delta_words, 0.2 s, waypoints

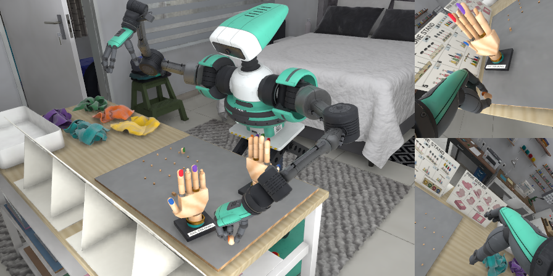R -334 318 1310, -1 100 0, -72 0 -69, 96, tips 15 -12 123, 21 106 124, 4 106 125, -13 107 122, -28 104 102. L 23 643 721, -4 100 2, 95 4 -29, 6, tips 15 -30 125, 16 -57 126, 7 -45 66, -10 -41 59, -22 -41 53. Base. Camera 1512, -3 44 90, 100 6 0

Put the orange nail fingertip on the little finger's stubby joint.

R right 0 L left 2 up 18 away 3 ccw 10 close 6t501493498i501507498m500500500r500500500l501501500
